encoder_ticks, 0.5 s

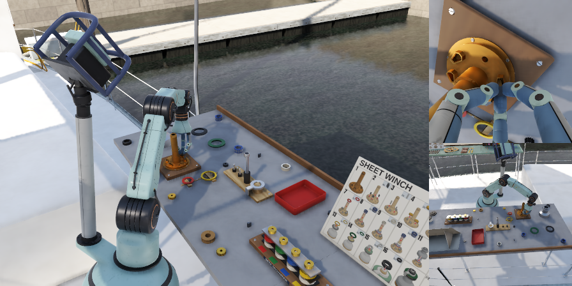R joints -29 30 71 -5 83 55, 449 250 60, -22 -11 -97, 89 -42 -15, 4, tips 0 -10 147, 8 5 147, -9 5 146. Torso joints 140. Base. Camera -633 -838 941, 67 56 -49, 61 -79 -5
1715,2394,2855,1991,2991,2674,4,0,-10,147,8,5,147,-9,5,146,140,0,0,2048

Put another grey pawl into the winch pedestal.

1713,2397,2859,1991,2984,2677,0,0,-2,143,0,-3,142,-3,1,142,140,0,0,2048
